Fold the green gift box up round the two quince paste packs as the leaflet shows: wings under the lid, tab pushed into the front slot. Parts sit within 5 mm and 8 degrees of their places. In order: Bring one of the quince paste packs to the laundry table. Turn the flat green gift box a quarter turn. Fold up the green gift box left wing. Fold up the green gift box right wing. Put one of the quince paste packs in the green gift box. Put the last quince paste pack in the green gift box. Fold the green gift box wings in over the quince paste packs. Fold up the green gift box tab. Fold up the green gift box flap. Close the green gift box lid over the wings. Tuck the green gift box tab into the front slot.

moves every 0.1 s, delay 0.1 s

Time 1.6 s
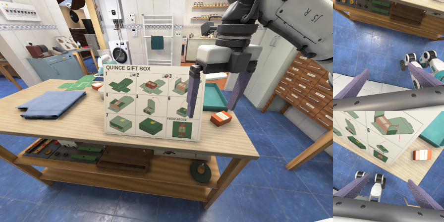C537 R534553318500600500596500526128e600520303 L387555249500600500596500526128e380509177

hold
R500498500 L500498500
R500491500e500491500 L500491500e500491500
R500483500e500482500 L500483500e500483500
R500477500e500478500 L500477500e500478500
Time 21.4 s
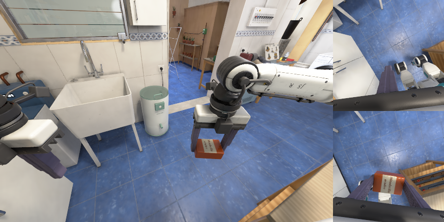C537 R536588308500600500600500495088e611530296 L429581284500600500600500506000e374536236

B529500495
B526500496
B522500497
B518500497
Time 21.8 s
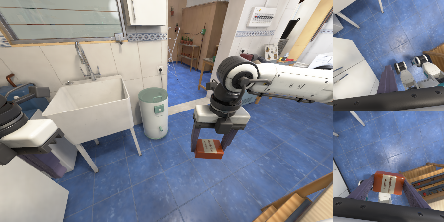C537 R536588308500600500600500495088e610530297 L429581284500600500600500506000e373536237

B513500498
B509500499
B505500499
hold
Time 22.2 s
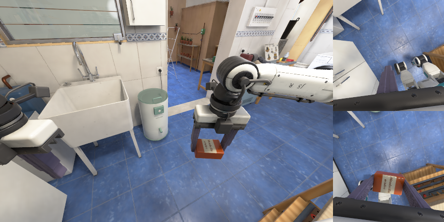C537 R536588308500600500600500495088e610530298 L429581284500600500600500506000e373536239

hold
hold
hold
hold
B501500499
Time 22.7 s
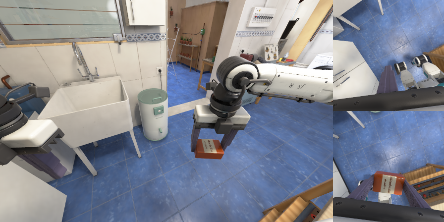C537 R536588308500600500600500495088e610530298 L429581284500600500600500506000e373536239

B504500495
B509500490
B515500483
B520500477
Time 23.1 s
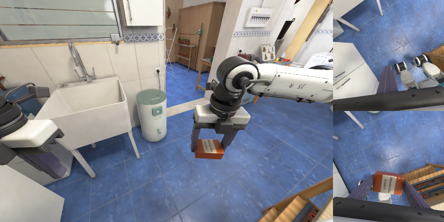C537 R536588308500600500600500495088e610530298 L429581284500600500600500506000e373536237

B525499471
B530499465
R501500500 L501500501 B535499459
B540498454
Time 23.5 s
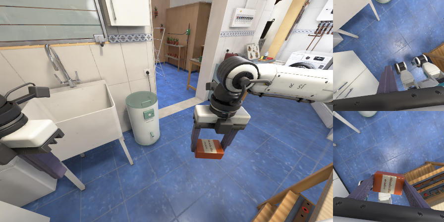C537 R536588308500600500600500495088e609530298 L429581284500600500600500506000e373536235

B545498449
B548497444
B552497440
B555497436
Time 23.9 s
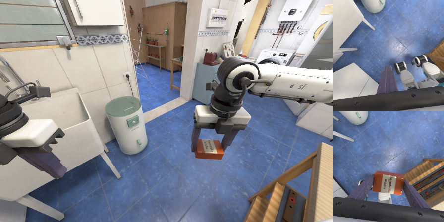C537 R536588308500600500600500495088e609530297 L429581284500600500600500506000e373536233

B559497432
L500500501 B562496428
B564495425
B566495423
